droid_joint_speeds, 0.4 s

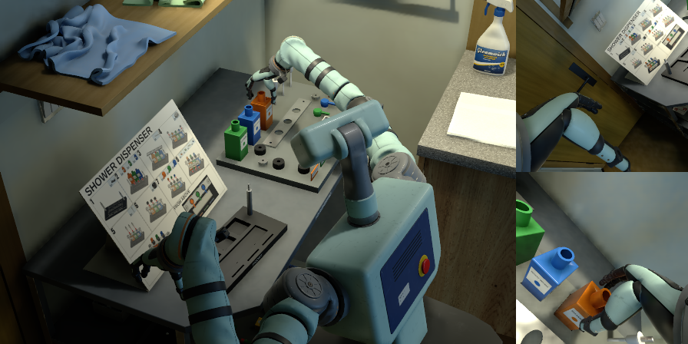R joints 74 67 -24 46 100 -87 6, 671 -513 118, 0 0 -100, 99 13 0, 62, tips 13 2 104, 18 77 106, 3 77 105. L joints 130 132 -62 128 156 -120 72, 302 382 315, 0 0 -100, -100 0 0, 81, tips 13 10 103, 18 -89 104, 3 -90 105. Torso joints 159. Base. Camera -396 1083 1329, 44 -65 -61, -84 -55 -2

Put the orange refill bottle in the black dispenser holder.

[-0.11, -0.01, 0.02, 0.06, -0.02, 0.09, -0.02, 0.41, 0.000, 0.019, 0.000, 0.000, -0.013, 0.000, 0.000, -0.020, 0.000, 0.00, 0.00, 0.00, 0.00, 0.00, 0.00, 0.00, 0.00, 0.000, 0.000, 0.000, 0.000, 0.000, 0.000, 0.000, 0.000, 0.000, 0.000, 0.000, 0.000, 0.000]
